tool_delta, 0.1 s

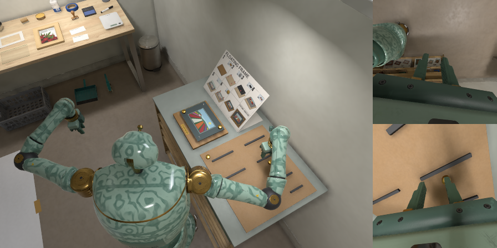R 408 1129 530, -2 100 -1, 98 2 21, 40. L -608 1076 673, 1 100 1, -20 -1 98, 28. Base. Camera 1201, -2 84 55, 100 2 0

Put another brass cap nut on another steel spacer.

R478520508499499489500 L500500500 B500500500
